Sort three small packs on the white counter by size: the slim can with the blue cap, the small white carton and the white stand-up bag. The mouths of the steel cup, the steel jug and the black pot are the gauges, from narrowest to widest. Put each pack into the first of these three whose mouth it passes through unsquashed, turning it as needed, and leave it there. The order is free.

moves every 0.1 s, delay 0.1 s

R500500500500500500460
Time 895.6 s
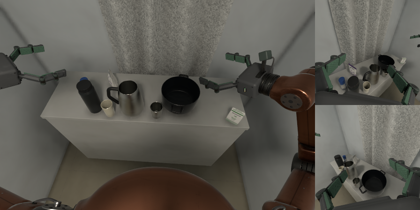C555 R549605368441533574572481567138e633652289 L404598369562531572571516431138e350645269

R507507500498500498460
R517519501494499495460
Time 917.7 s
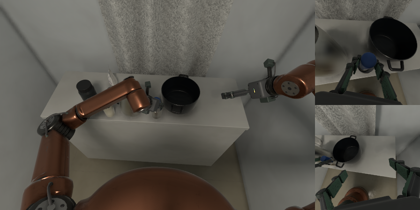C555 R585640368482582555595500531138e650615269 L495683383523580556592500461052e397650325

hold
L500500500
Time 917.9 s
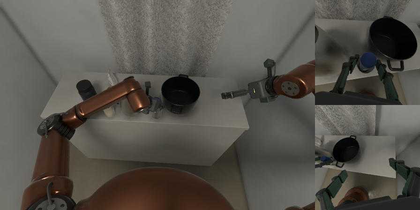C555 R585640368482582555595500531138e650615269 L495683383523580556592500461068e397650325

hold
hold
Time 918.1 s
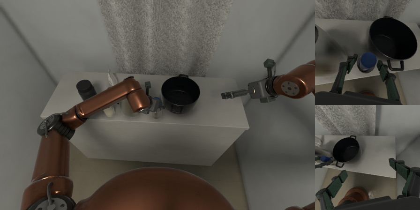C555 R585640368482582555595500531138e650615269 L495683383523580555592500461074e397650325

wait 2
L497486493
L494471486
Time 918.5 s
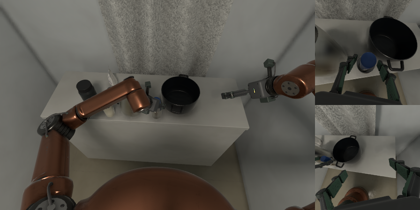C555 R585640368482582555595500531138e650615269 L495683383523580555592500461074e397650325

L489453479
R500499499 L485444477500499500476
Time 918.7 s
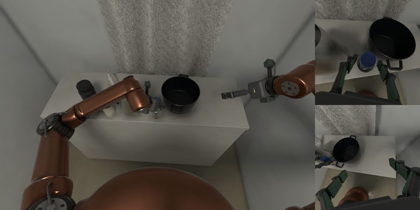C555 R585640368482582555595500531138e650615269 L495680381524580555592500461074e396648325

L475442488500496500500
L466446504500492501500
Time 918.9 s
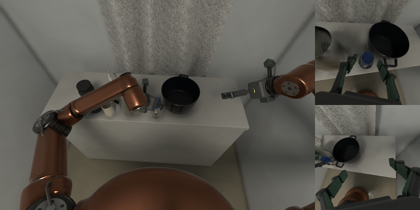C555 R585640368482582555595500531138e650615269 L492671377524580556592500461073e395644326

L457455523500489501500
L452464536500486500500
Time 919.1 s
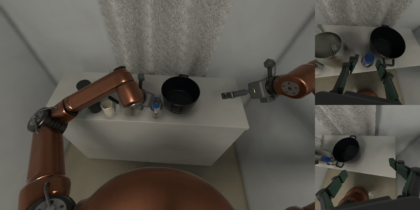C555 R586640368482582555595500531138e650615269 L488662376522579557593500464059e392639327

L449473543500485500500
L447480546500484500500
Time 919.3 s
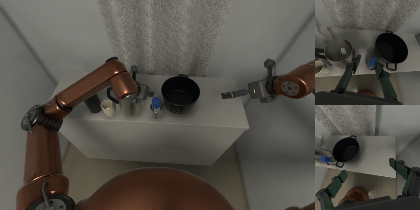C555 R586640368482582555595500531138e650615269 L481656381518580558596500470050e389635326

L446486548500484500500
L446492548501483500500
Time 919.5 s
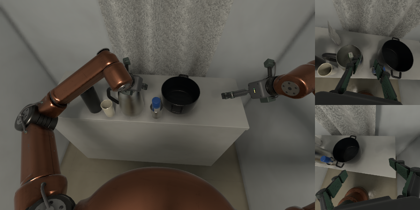C555 R586640368482582555595500531138e650615269 L472652389513580559598500479050e387632325

L445497549501483500500
L445502549501483501500
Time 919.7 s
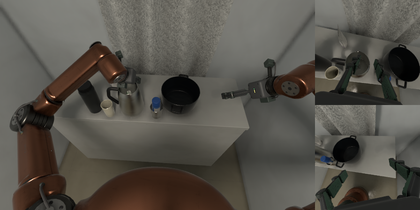C555 R586640368482582555595500531138e650615269 L463650397507580560599500488050e385630324

L445507549501484501500
L447512548502484500500
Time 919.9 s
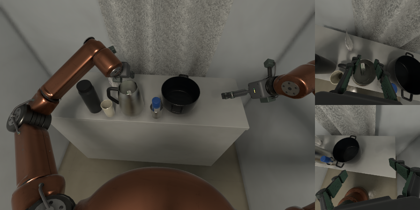C555 R586640368482582555595500531138e650615269 L454650405502580560600500497050e383629323

L448518546502484500500
L450523545502484500500
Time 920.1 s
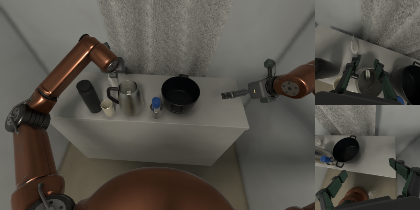C555 R586640368482582555595500531138e650615269 L446652413496580560600500506050e383629323

L454527542501485500500
L460529538501486501500
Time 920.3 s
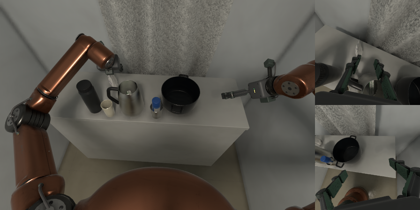C555 R586640368482582555595500531138e650615269 L437655420491579560599500515050e383629323

L470528532501488501500
L479525524501491501500
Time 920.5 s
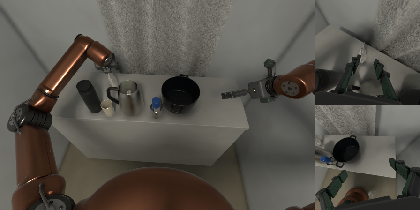C555 R586640368482582555595500531138e650615269 L430660427486579559597500523050e384630324

L489516515
L495508507501497500500
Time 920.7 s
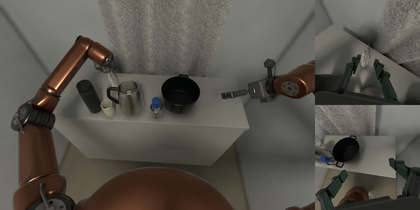C555 R586640368482582555595500531138e650615269 L426664431482579558596500529050e386631325

hold
hold
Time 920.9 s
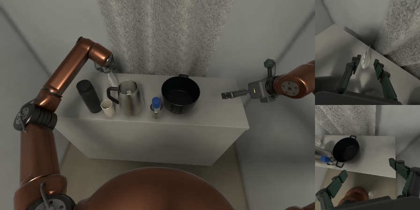C555 R586640368482582555595500531138e650615269 L424666433481579558595500531050e387632325

hold
L499510507
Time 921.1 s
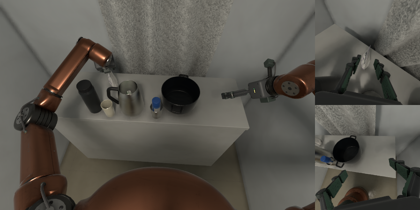C555 R586640368482582555595500531138e650615269 L424666433480579558595500532050e387632325

L496519515501501500500
L494528521
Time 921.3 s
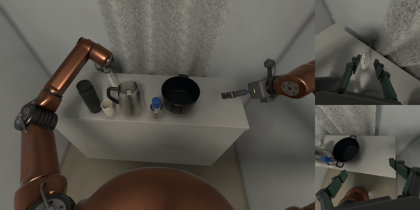C555 R586640368482582555595500531138e650615269 L424667434480579558595500532050e387632325

L493529522501501500460
L494525519501500500460
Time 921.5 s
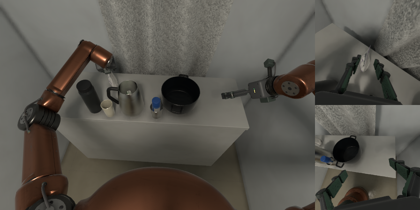C555 R586640368482582555595500531138e650615269 L423672438481579559595500531050e389634326

L495519514501500500460
L497511509501500500460
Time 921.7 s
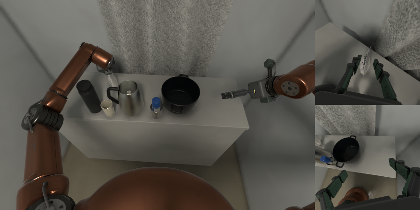C555 R586640368482582555595500531138e650615269 L422676441481579559595500531043e391635327

L498505504501500500461
hold
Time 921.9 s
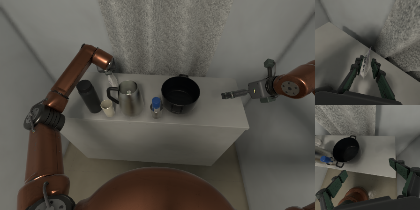C555 R586640368482582555595500531138e650615269 L422678442481578559595500531026e392636327

L500500500
hold
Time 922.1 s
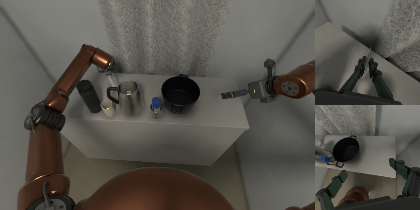C555 R586640368482582555595500531138e650615269 L422678442481578559595500531008e392636327

hold
hold
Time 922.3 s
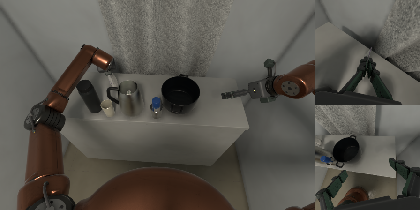C555 R586640368482582555595500531138e650615269 L422678443481578560595500531003e392636327

hold
L503484498499501500500
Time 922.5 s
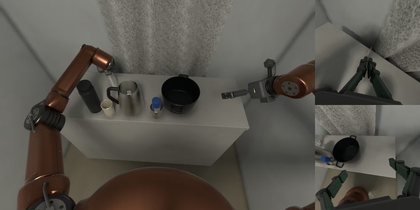C555 R586640368482582555595500531138e650615269 L422678443481578559595500531002e392636327

L508467497e503488505
L517449494499505500500
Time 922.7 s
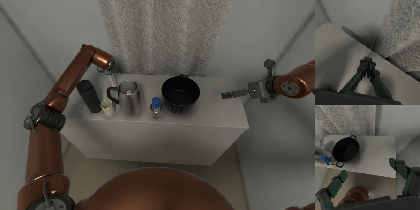C555 R586640368482582555595500531138e650615269 L422677442481578559595500531002e392636327

L527442490499508501500
L534440488500511501500
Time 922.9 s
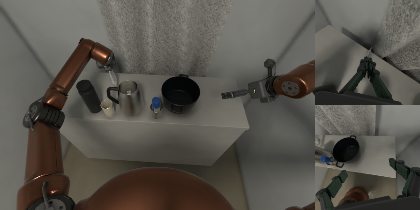C555 R586640368482582555595500531138e650615269 L425668441482579559596500528002e392633328

L537440487500512500500
L538440487500512500500
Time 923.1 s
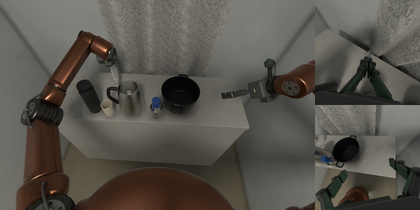C555 R586640368482582555595500531138e650615269 L430658440486578560597501522002e393629329

L540440487500512500500
L543443486500512500500
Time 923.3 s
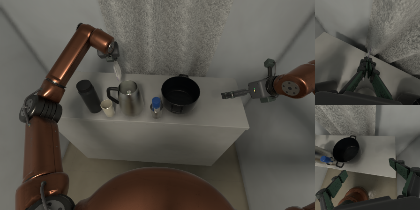C555 R586640368482582555595500531138e650615269 L437649438490578561599500516002e393625330

L546446485500512500500
L550451483500513500500
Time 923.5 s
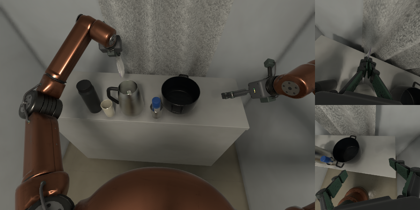C555 R586640368482582555595500531138e650615269 L444640436494579562600501509002e395621332

L553456482500513500500
L558464480499513500500e526484511
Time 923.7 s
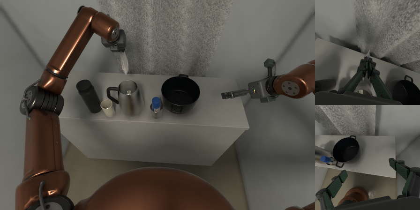C555 R586640368482582555595500531138e650615269 L452632433498579562600501502002e398617333

L562471479500512500500e528488511
L566481478500512499500e530494511
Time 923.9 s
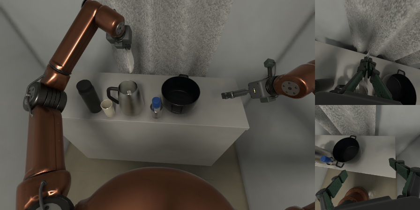C555 R586640368482582555595500531138e650615269 L461626430503579562600501495002e402614335

L567490477500512499500e530497510
L568498477500513499500e530502509
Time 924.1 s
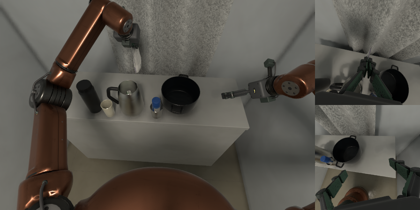C555 R586640368482582555595500531138e650615269 L472623426507579561599501488002e407612337

L568503477500513500500
L568509477500513500500
